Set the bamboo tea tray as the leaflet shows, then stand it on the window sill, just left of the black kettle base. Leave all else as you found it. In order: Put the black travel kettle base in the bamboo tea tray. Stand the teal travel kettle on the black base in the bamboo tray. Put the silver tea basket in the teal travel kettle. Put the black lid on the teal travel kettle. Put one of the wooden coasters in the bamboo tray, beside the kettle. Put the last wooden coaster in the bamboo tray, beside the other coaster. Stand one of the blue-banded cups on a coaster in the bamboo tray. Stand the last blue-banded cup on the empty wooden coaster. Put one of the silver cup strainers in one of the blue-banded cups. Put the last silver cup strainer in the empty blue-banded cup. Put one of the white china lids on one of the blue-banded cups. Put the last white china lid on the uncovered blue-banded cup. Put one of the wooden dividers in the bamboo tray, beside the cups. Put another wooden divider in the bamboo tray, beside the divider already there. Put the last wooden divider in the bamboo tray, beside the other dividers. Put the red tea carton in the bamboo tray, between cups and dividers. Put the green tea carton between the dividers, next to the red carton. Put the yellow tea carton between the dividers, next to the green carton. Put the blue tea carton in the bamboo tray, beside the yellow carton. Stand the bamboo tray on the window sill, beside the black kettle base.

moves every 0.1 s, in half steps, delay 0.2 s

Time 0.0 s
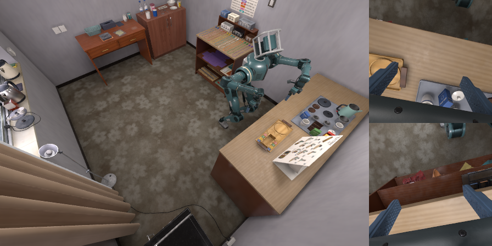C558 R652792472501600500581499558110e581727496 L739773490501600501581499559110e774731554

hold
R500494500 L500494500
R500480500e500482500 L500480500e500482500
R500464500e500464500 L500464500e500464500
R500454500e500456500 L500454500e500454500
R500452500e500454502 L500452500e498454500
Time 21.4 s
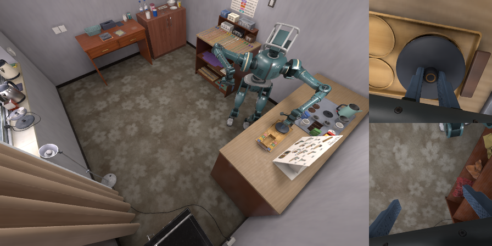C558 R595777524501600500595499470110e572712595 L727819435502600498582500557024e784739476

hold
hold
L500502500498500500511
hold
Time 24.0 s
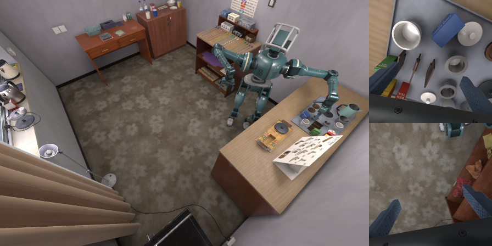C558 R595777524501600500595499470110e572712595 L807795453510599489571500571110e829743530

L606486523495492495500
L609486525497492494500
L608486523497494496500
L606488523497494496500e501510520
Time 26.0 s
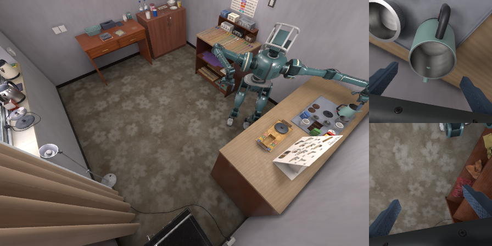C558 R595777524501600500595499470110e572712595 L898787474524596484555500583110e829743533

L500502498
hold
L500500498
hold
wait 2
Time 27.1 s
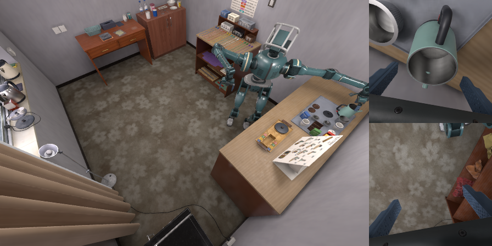C558 R595777524501600500595499470110e572712595 L897794474525596484555500583110e830745535

L500526502
L500512500
hold
L500500500
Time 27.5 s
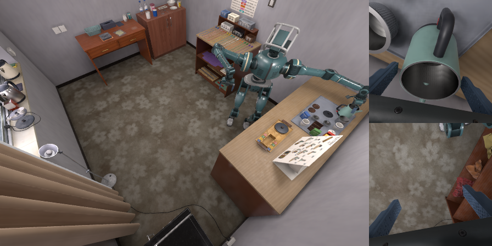C558 R595777524501600500595499470110e572712595 L897800474525595484555500583110e830746535

L500500500502500500473
hold
hold
hold
hold
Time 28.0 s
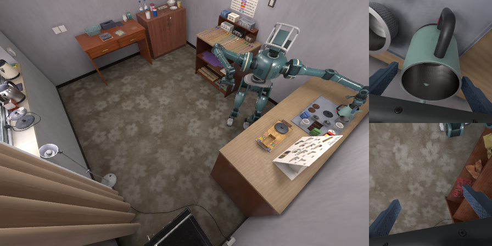C558 R595777524501600500595499470110e572712595 L897800474525596485555499583110e829746535

hold
hold
hold
hold
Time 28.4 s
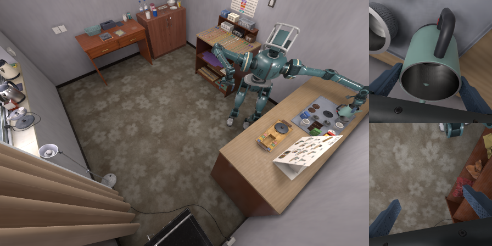C558 R595777524501600500595499470110e572712595 L897800474525596485555499583095e829746535

hold
L500474500
L498446500
L488420498498502500500
L475406494
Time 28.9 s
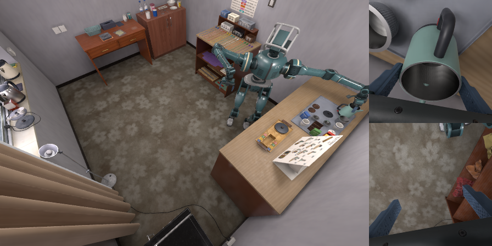C558 R595777524501600500595499470110e572712595 L897795474525596485555499583095e830745535

L448416489500502500500
L423436483500504500500
L406456481500506500500e502514528
L400468478500506500500e501514520
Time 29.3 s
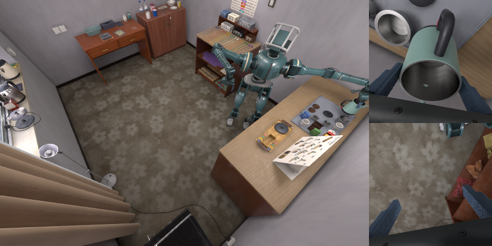C558 R595777524501600500595499470110e572712595 L886778471525596484557499582095e830745539

L398476478500506500500e500512514
L396482477500506500500
L394486477500506500500
L394490477500506502500
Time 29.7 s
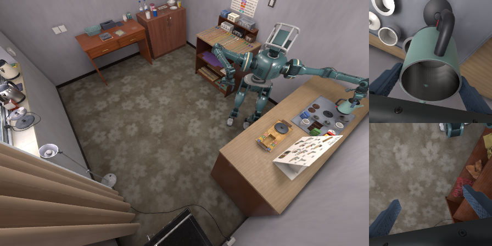C558 R595777524501600500595499470110e572712595 L864772466525595483560499580095e830747543

L394492477500506502500
L393494475500506500500
L391498475500506500500
L392500477500506500500e498494472
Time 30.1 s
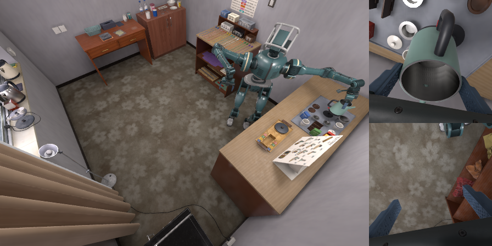C558 R595777524501600500595499470110e572712595 L842771461524595482563499577095e830746541

L394500477500506500500e495496462
L396500477500506502500
L395500475498506500500
L396506477500506500500
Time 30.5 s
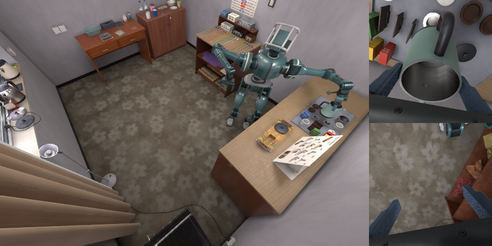C558 R595776524501600500595499470110e572712595 L818771456523595480567499575095e829744533

L394506477500506500500
L396506479500506500500
L396506479500506500500
L396508477500506500500
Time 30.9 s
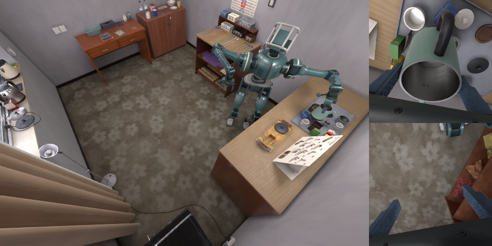C558 R595777524501600500595499470110e572712595 L795773451523595479570499572095e826738521

L396510477500506500500
L398510476500506500500
L398512478500506502500
L398514478500506502500
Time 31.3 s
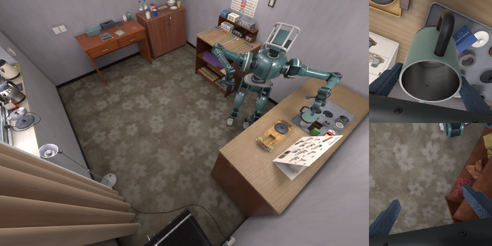C558 R595777524501600500595499470110e572712595 L773776445522595478573499569095e818733505

L400514476498506500500e438482432
L398516476498506500500e430478435
L400520478500504500500
L402524480500504500500
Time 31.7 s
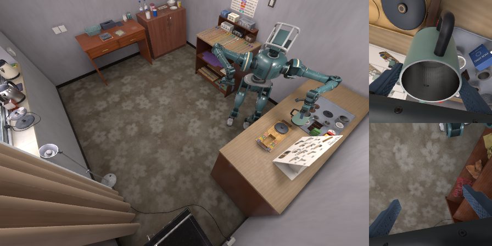C558 R595777524501600500595499470110e572712595 L750780440521595477575500566095e804729490

L412526480498506500500
L427528484
L450528489500504500500
L473524494
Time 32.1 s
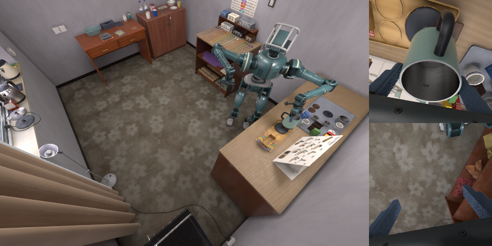C558 R595777524501600500595499470110e572712595 L731786436520595476577499563095e788729479

L490514497
hold
hold
hold
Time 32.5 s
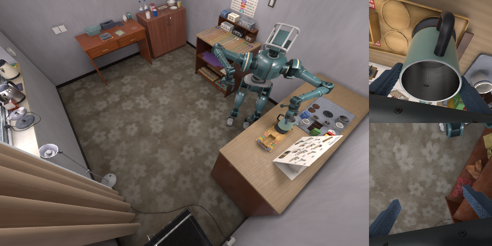C558 R595777524501600500595499470110e572712595 L727790435520595476578499562095e785731477

hold
hold
L500496502
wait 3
L500504500505500505500
L498512498509500509500
L500520498
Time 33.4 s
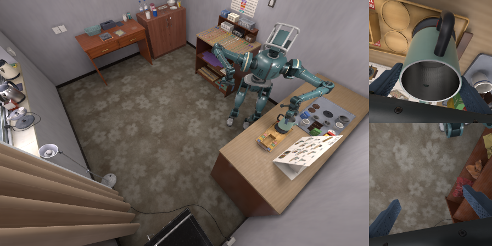C558 R595777524501600500595499470110e572712595 L727790435518596478578500562095e786731477

L500520498
L500518500500500500500
L500512500
hold
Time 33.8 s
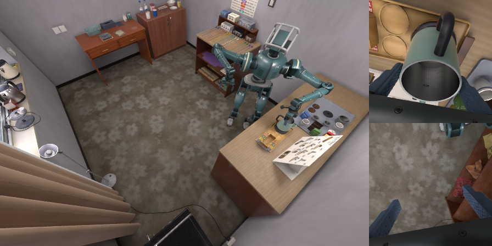C558 R595777524501600500595499470110e572712595 L727795435516597480578500562095e786734477

hold
L500502502500500500510
L500502502500500500508
hold
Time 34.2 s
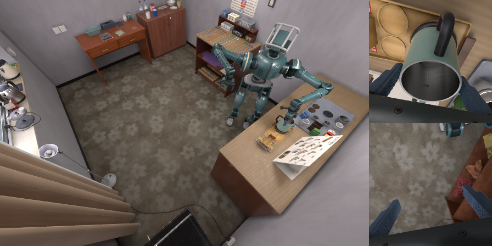C558 R595777524501600500595499470110e572712595 L727796435516597480578500562096e786734477

L500500500
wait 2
L500468500e500480502
L506438501
L541438506500496502500
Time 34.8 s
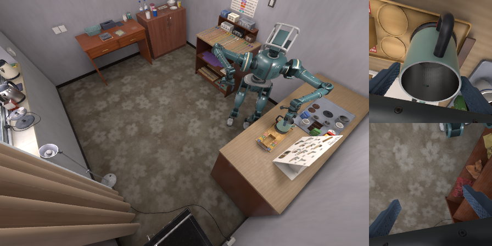C558 R595777524501600500595499470110e572712595 L727794435516597480578500562103e786733477

L582460508502492502500
L605482511502492502500
L609496512502492500500
L609504512502492500500e571510558
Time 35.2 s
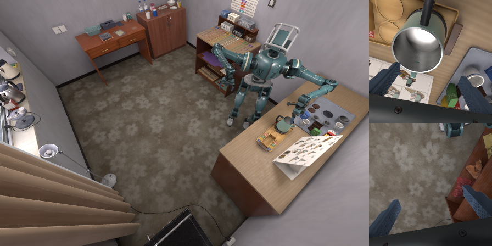C558 R595777524501600500595499470110e572712595 L742784436515597482575500566103e798730485

L609508510500490500500e565512561
L611510510500490502500e560514564
L611512512502492502500
L609514512502492500500
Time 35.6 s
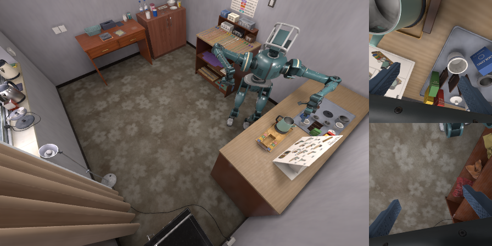C558 R595777524501600500595499470110e572712595 L766785439516597483571501571103e813733499

L609514512502490500500
L609516510502490502500
L609516510500490502500
L609516512500490500500
